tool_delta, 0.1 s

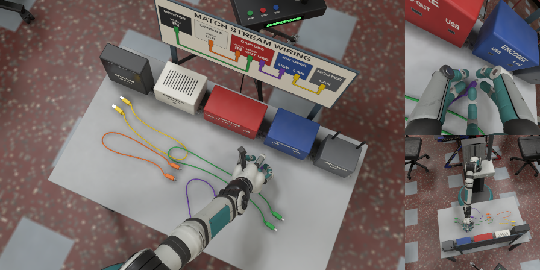R 177 1359 323, 39 71 59, 67 22 -71, 31, tips 0 -24 147, 23 -7 146, 14 19 146, -14 18 147, -22 -7 147. Base. Camera 1403, 0 95 30, 100 0 0

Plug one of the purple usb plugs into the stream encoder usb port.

R501509500500500500501i500500500m500500500r500500500l500500500 B500500500
